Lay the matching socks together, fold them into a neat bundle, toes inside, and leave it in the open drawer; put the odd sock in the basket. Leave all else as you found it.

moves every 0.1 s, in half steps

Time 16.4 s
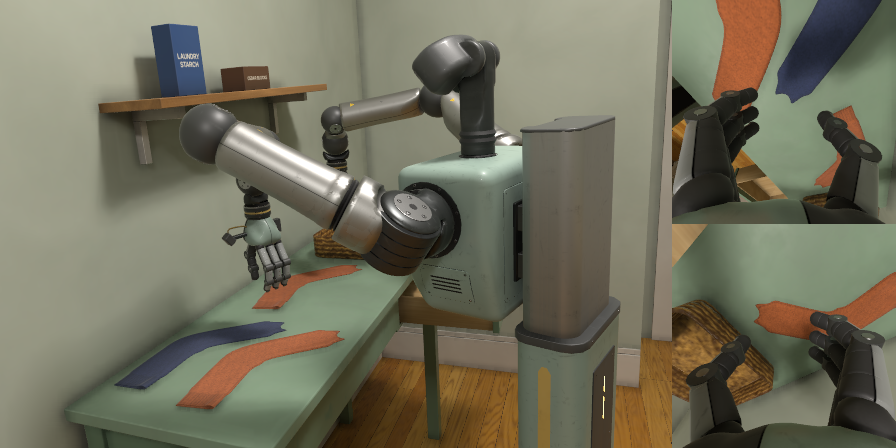C514 R494595648499600499421499439067t500452645i523536646m500536646r477536646e566512623 L451602559500600501431500573067t500548645i523464647m500464647r477464647e448513484

R501510508501508502500t500510500i500495500m500495500r500495500 L496504543502436499500t500490500i500505500m500505500r500505500e518494544
R502510506501508502500t500510500 L494502543502438499500t500490500e511504543
R500510506500508500500t500501500i500499500m500499500r500499500 L494502543500436500500t500495500i500501500m500501500r500501500e506516547
R499510507500508500500t500507499i500495499m500495499r500495499 L496504543500438500500t500493499i500505499m500505499r500505499e505520545
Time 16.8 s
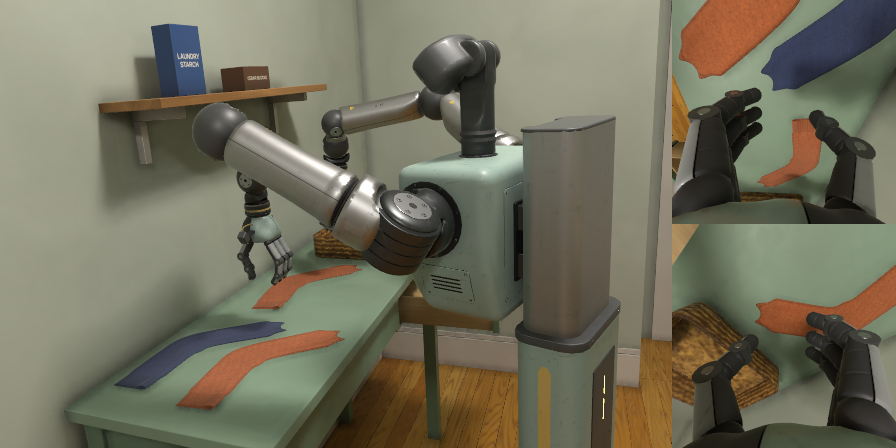C514 R494598650498600499418498443056t500460645i523534647m500534647r477534647e566514624 L450603567500600502408500538056t500540645i523466647m500466647r477466647e451513493

R499512507500510500500t500501500i500499500m500499500r500499500 L494506543502436499500t500499500i500501500m500501500r500501500e512514545
R501510508500510500500t500505500 L494504543502438499500t500497500e518506544
R503510507500508500500t500508499i500497500m500497500r500497500 L496502543500438500500t500497500e517512547
R501510508501508502500t500517497i500492499m500492499r500492499 L495502541500436500500i500499500m500499500r500499500e513522547
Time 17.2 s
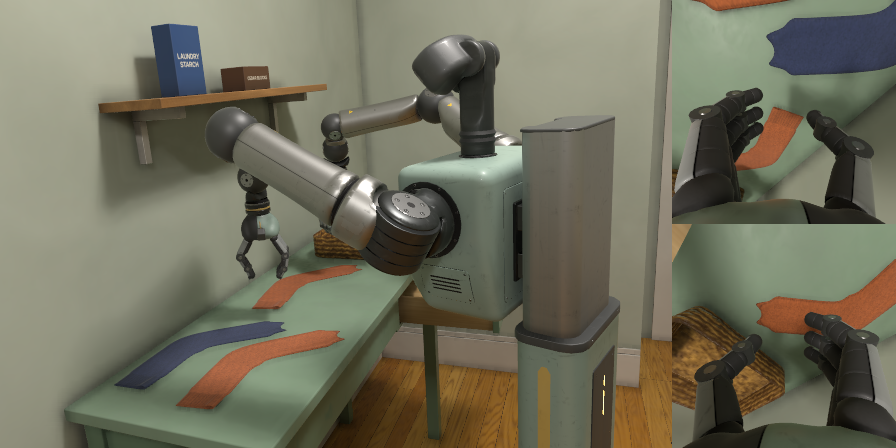C514 R494601652498600499413498450046t500467645i523530646m500530646r477530646e565516624 L448604579500600502401501485051t500536645i523468647m500468647r477468647e454515503

R499510507501508502500t500501500i500501500m500501500r500501500 L495504541502436499500e516518545
R500510506500508500500 L496504543501438497500t500499500e523512547
R500510506498510501500 L494504543501438497500e525518550
R500512506498510501500 L494504543500436500500e525526550
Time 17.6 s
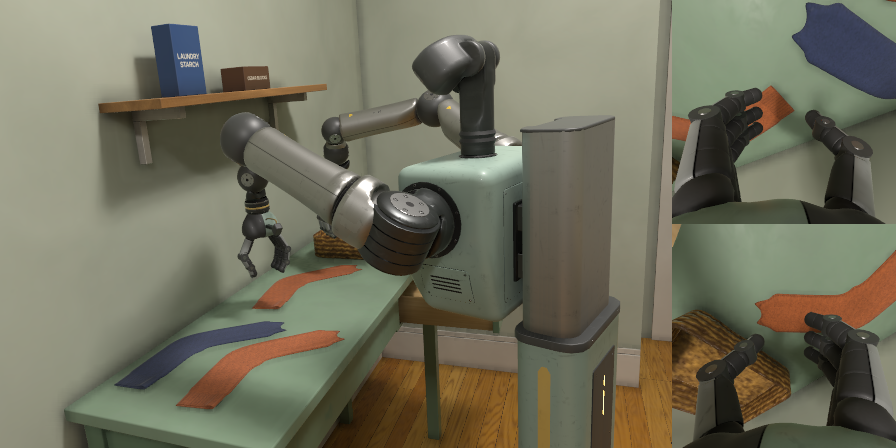C514 R493604655497600498410497456047t500467645i523532646m500532646r477532646e564518625 L446606589501600503419502441050t500535645i523467647m500467647r477467647e458519512

R500510506500508500500 L495504541500436500500e529520551
R500510506501508502500i500501500m500501500r500501500 L496504543502436499500e532522552
R500510506501508502500 L495502541502438499500e532530552
R500510506500508500500 L495504541501438497500e538532556
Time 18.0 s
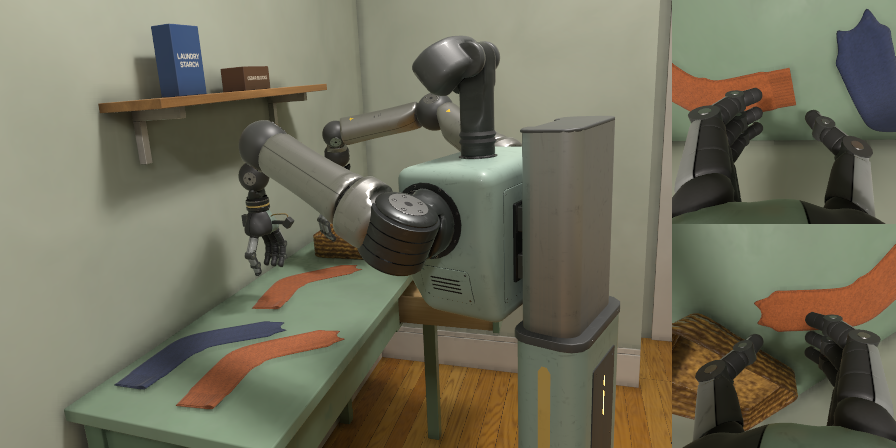C514 R493606657497600499408497462049t500466645i523533646m500533646r477533646e564520626 L445607599501600503457503410050t500535645i523467647m500467647r477467647e464523523

R499508507500508500500 L494504539501442497500e542532556
R499506503 L496500523500464500500e533522538
hold
hold
